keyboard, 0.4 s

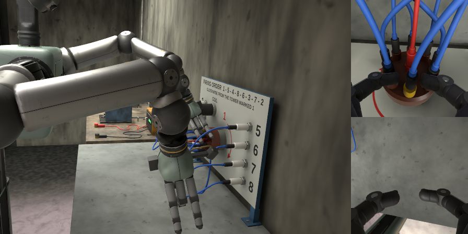R 25 344 652, 11 92 39, 26 35 -90, 25, tips 0 -22 128, 23 103 129, 0 20 131, -23 101 130. L 121 351 1203, 41 91 10, -25 0 97, 26, tips 0 23 128, 23 -95 135, 0 -20 130, -23 -92 138. Base. Camera 602, 1 23 97, 100 -6 0

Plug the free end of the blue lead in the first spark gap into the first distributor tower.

L> a5 r2 s2 z6 index 0 -3 -2 middle 0 0 1 ring 0 -3 -2
